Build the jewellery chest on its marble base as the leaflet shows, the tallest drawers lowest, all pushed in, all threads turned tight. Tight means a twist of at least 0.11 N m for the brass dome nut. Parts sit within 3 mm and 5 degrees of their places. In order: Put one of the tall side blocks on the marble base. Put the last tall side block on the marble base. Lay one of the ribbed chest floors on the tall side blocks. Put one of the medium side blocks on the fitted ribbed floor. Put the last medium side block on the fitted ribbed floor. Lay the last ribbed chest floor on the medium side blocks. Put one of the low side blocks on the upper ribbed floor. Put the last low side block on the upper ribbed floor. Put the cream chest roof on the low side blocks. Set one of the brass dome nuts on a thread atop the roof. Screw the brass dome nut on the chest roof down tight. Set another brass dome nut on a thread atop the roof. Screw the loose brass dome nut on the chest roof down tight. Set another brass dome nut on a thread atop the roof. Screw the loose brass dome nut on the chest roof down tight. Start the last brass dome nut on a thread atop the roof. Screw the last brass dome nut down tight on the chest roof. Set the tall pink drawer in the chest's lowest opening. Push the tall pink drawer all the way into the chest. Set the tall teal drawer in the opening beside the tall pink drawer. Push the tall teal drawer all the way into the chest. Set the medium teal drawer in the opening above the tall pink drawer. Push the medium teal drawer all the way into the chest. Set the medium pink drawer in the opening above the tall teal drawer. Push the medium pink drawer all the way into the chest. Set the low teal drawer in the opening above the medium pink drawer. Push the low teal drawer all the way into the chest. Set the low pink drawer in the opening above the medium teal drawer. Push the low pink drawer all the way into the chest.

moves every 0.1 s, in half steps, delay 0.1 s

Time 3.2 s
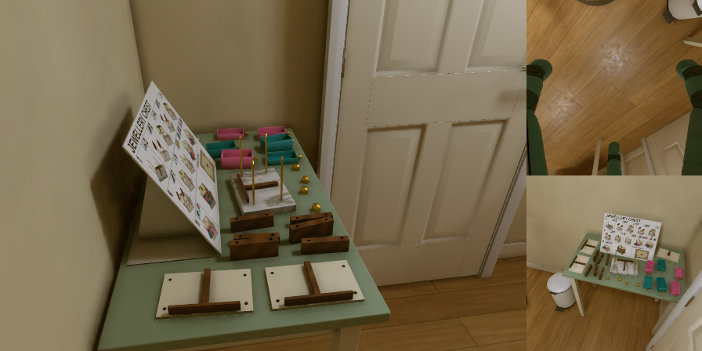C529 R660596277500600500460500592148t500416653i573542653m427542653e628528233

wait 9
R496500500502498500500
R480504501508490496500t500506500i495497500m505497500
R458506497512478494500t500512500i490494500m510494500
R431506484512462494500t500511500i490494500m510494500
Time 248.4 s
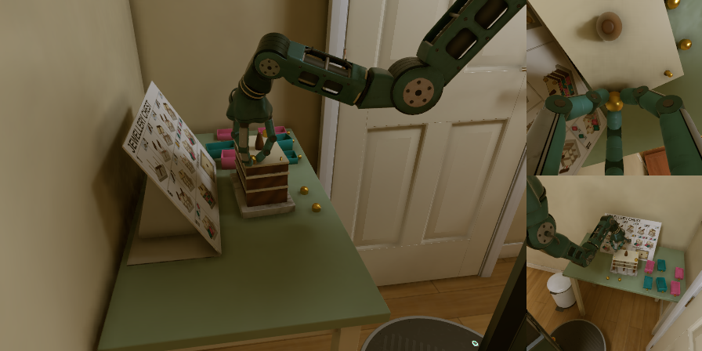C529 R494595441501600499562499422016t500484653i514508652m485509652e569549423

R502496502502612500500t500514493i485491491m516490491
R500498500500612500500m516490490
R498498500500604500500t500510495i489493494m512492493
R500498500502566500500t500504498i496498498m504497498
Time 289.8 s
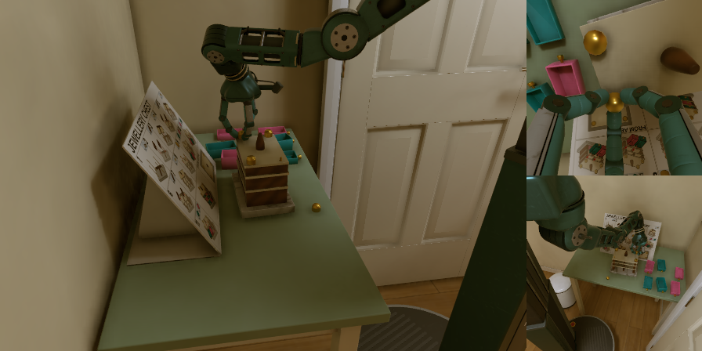C529 R487595476500600501443501418017t500484652i515508653m485509652e542531451

R500496504498412500500t500498500i501501500m498501500
R502496504500390500500t500498500i501501500m498501500
R500498502500386502500t500497500i502501499m497502500
R498500500500386502500
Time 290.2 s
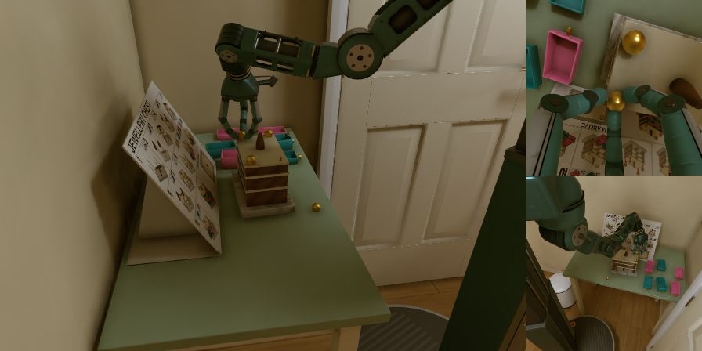C529 R487594477500600500502500400022t500481652i517510653m482510653e550540450

R498502500500388500500
R500504498500388500500
R504504498500396500500t500502501i498499501m503498500
R504502500502434502500t500504501i497498501m504497500
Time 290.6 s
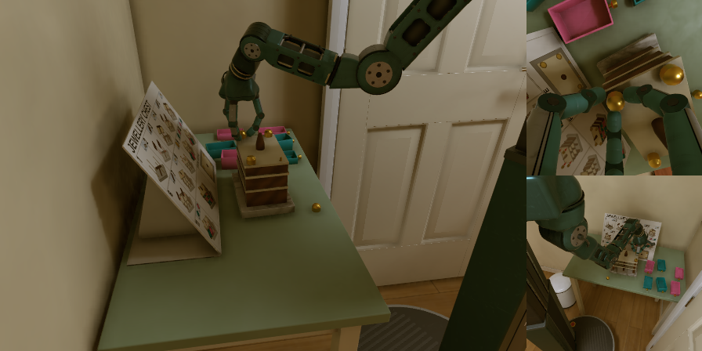C529 R487595476501600500575499434026t500480652i518510652m481511653e562549451

Rt500504500i496498500m505497500
Rt500506500i495497500m505497500
R500502500500508500500t500501500i495497500m501500500
R500500502498546498500t500503498i496497497m505497497
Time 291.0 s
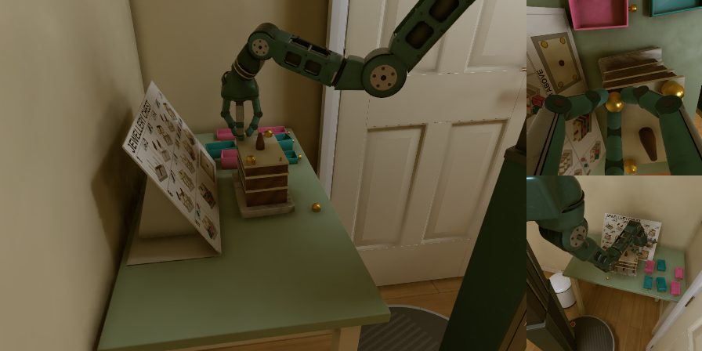C529 R487595476500600500586501449018t500483653i515509653m484509653e565551452

R498500502498588498500t500508495i490494493m511493493
R498498502500608500500t500513493i485491490m517490490
R500496502502612500500t500513494i484491491m518490490
R500496502502612500500
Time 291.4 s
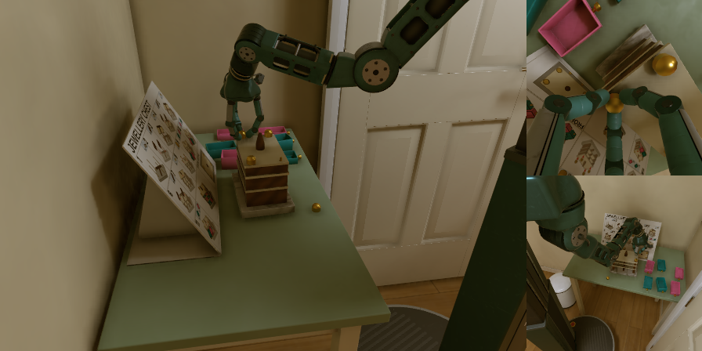C529 R487595476500600499540499408015t500485652i513508652m485509652e559548450

R502496502502612500500t500511495
R500498500500610500500
R498500498500606498500t500508496i488494493m513492493
R498498500500568498500t500503499i496498498m504497498
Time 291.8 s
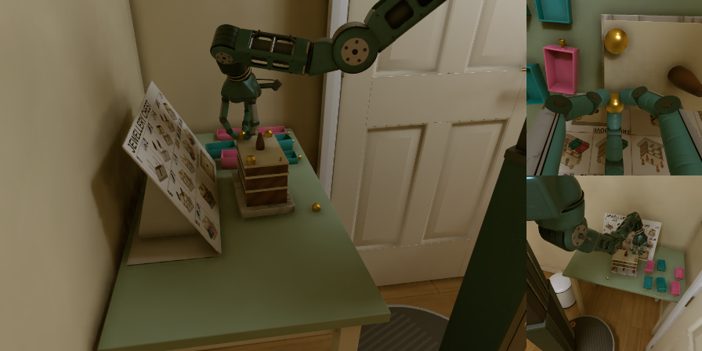C529 R487595476499600500461499408015t500485652i513508652m485509652e548537450

R498498500500518500500t500499500i501500500m499500500
R498496502500458500500m499501500
R500496504498412500500t500498500i501501500m498501500
R500496502498392500500t500499499i501501499m498501500
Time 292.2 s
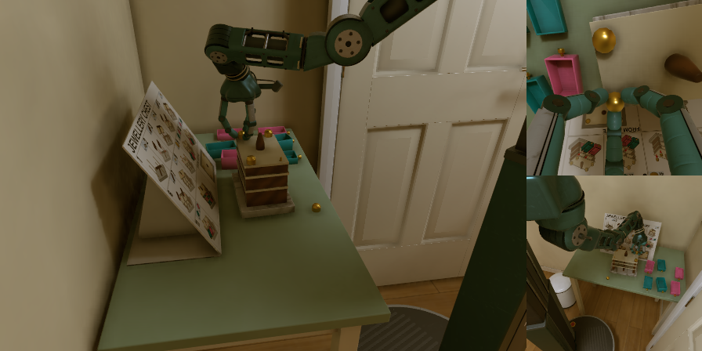C529 R487595476500600500462500407019t500483652i516509653m484509653e544534451

R500498502500388500500t500497499i502501499m497502500
R498500502502388500500
R498502500500388500500m499501500
R502502498500388500500
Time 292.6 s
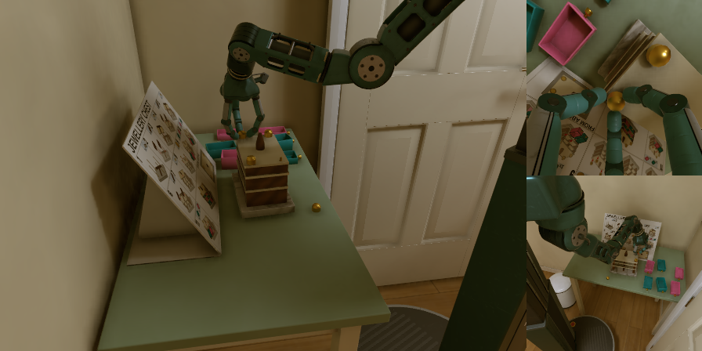C529 R487594477501600500542500409025t500480651i518510652m481511653e557545450

R504504498500396502500t500500501i499499501m503498500
R504502500500436502500t500503501i497498501m505497500
R502502500500476500500
Rt500504501i495497500m505497500
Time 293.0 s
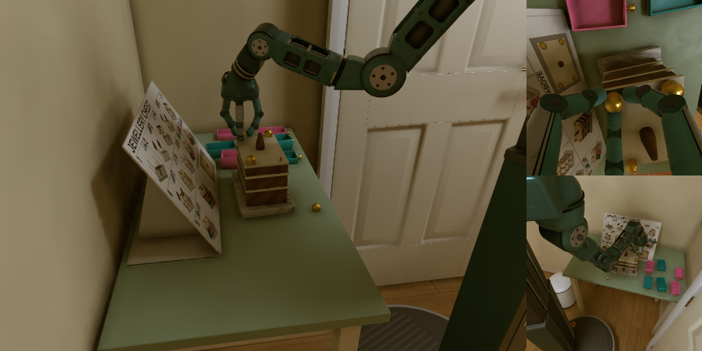C529 R487595476500600500586500449021t500481652i516510653m484509653e565551452

R500502500500508500500t500501500i495497499m500500499
R500500502500548500500t500501499i498499499m502499499
R498498502500588500500t500506497i492495496m509495496
R498498502500608500500t500511495i488493493m515491493
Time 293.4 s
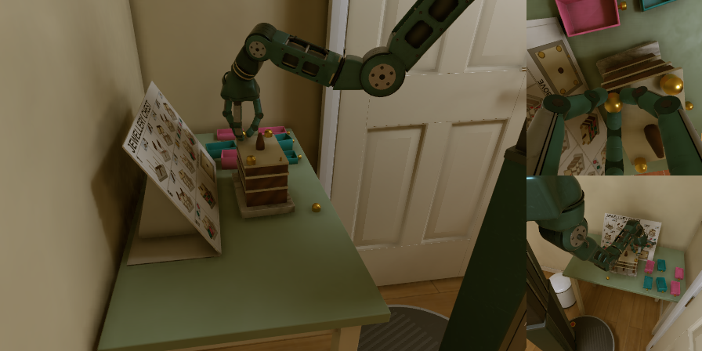C529 R487595476500600500572500431018t500483652i514508653m484509653e564550451

R498498502500612500500t500513494i484491490m519489489
R500498502502612500500i484491490
R502496502502612500500
R500498500502614500500m517490490
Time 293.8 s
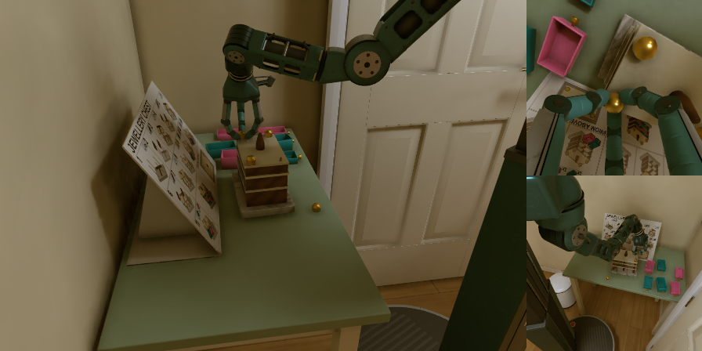C529 R487595476500600499501499400015t500485652i513508652m485509653e554544449

R498500500500606498500t500508496i488494494m513492493
R498498500500568498500t500503499i496498498m505497498
R498498502500520498500t500499500i501500500m499500500
R500498504500460500500t500499500m499501500
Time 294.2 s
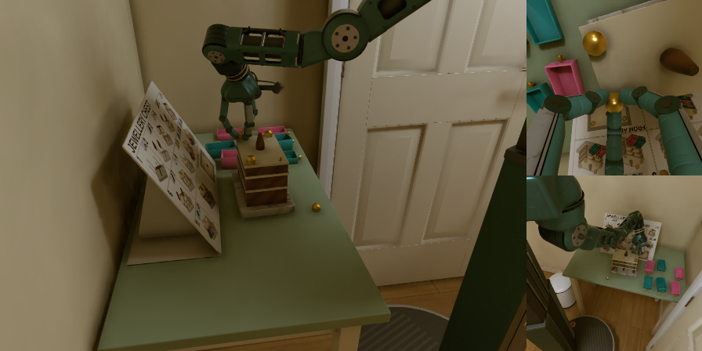C529 R487595476500600500443500418017t500484652i514508653m485509653e542531451

R500496504500412500500t500498500i501501500m498501500
R502496502500390500500t500498499i501500499m498501500
R500498502500388500500t500497500i502501499m497502500
R500500502500388500500t500498500
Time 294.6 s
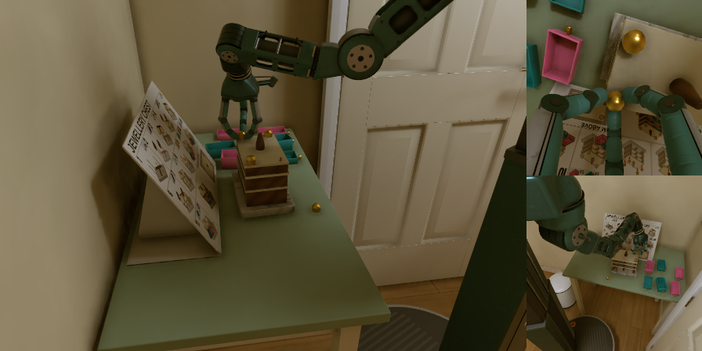C529 R487594476500600500502500400022t500481652i517510653m483510653e551541450

R498500500500388500500
R500502500500388500500t500499500i501501500
R502504498500396502500t500502500i498499500m503498499
R504504498502434502500t500504500i496498500m505497499
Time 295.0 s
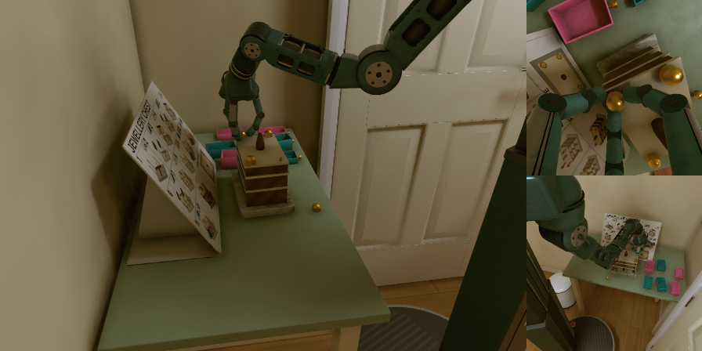C529 R487595476501600500575499434026t500480652i518510652m481511653e562549451

hold
Rt500504500i496498500m504498500
Rt500501500i499499500m501500500
Rt500505497i493496496m507496496
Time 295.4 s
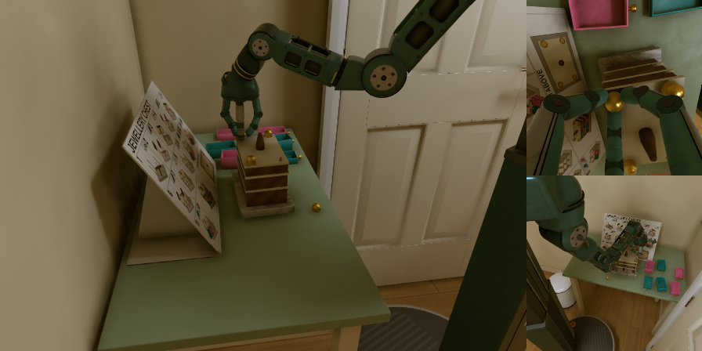C529 R487595476500600501586501449018t500483653i515509653m484509653e565551452

Rt500510495i487493493m513493493
Rt500513494i484491491m516491491
Rt500512494
R500498500498524500500
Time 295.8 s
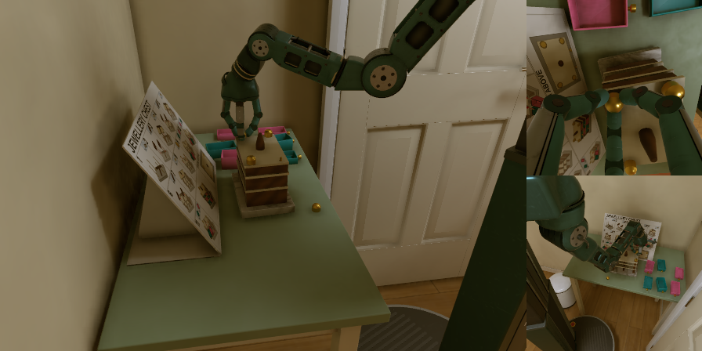C529 R487595476500600500586500449015t500484652i514508652m486508652e565551452

R498496502498568500500i486492492
R498496502500600500500
R500496502502610500500
R500496502500612500500
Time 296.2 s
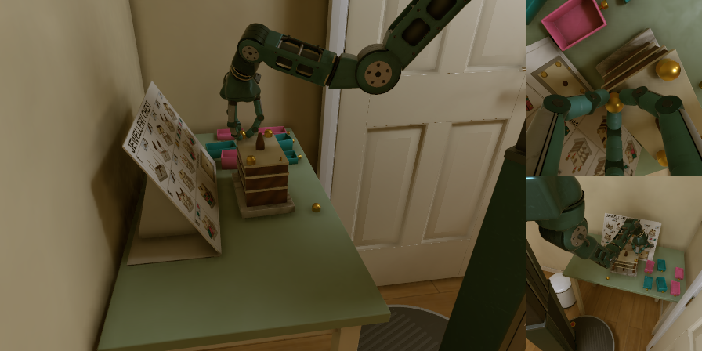C529 R487595476500600499549499413015t500484651i513508652m485508652e561549450

R502496502500612500500
R502496502500612500500
R498498500500614500500
R498500500502588498500t500505498i493496496m508495496
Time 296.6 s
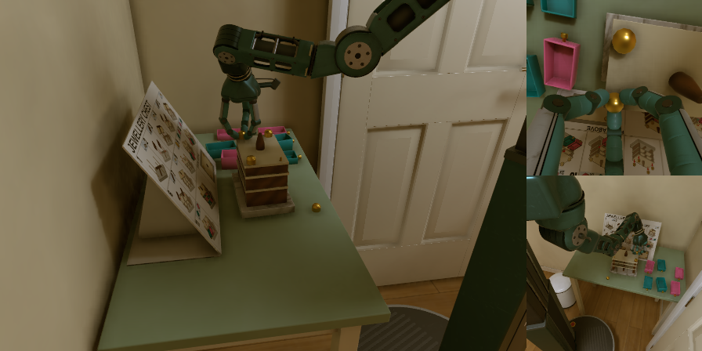C529 R487595476499600499470499405015t500485651i514508652m485508652e549539450

R498498500500544498500t500501500i499500500m500500501
R500498500498488500500t500499500i501500500m499501500
R502496504498432502500t500499500i501500500m498501500
R502496504500398502500t500498499i501501499m498501499
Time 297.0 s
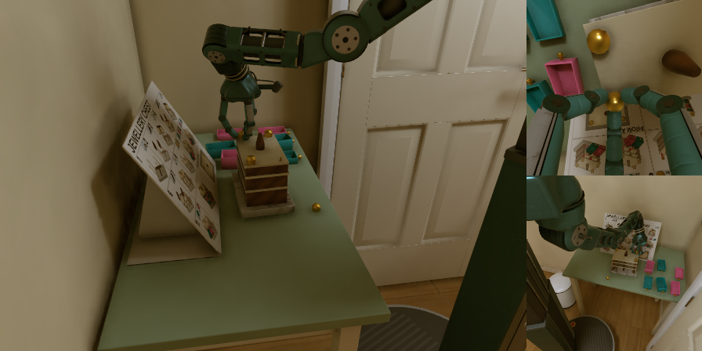C529 R487595476500600500453500412019t500483652i516509652m484509653e543532451

R500498502500388500500
R498500500500388500500i500500499m499501500
R498500500500388500500
R500502500500388500500
